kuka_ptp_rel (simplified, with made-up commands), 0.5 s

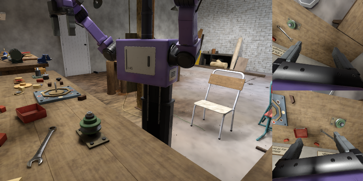R joints 152 30 58 83 5 -128 89, 462 -164 397, 0 0 -100, 0 100 0, 94. L joints 154 5 0 37 65 -159 66, 511 296 504, 0 0 -100, 0 100 0, 94. Torso joints 755. Base. Camera 914 499 379, -79 -53 -30, -55 83 -1

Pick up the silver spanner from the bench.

R: PTP_REL {A1 -0.18, A2 -0.11, A3 -0.01, A4 -0.22, A5 -0.04, A6 -0.01, A7 -0.10}
L: PTP_REL {A1 -0.40, A2 0.01, A3 0.07, A4 -0.50, A5 0.42, A6 -0.51, A7 0.45}
SET_base({forward 38.6, left 0.0, turn_left 0.00})
